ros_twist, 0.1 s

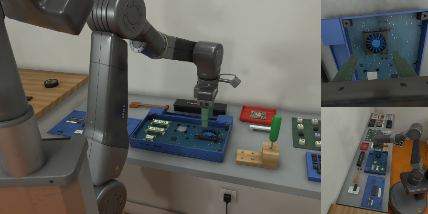R 407 -320 910, 0 0 -100, -94 34 0, 68. Base. Camera -486 -192 1438, 88 3 -47, 0 -100 -5

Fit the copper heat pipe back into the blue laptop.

twist: {linear: {x: 0.161, y: 0.142, z: 0.038}, angular: {x: 0.00, y: 0.00, z: 0.00}}
gripper: {position: 0.068}
cmd_vel: {linear: {x: 0.000, y: 0.000}, angular: {z: 0.00}}
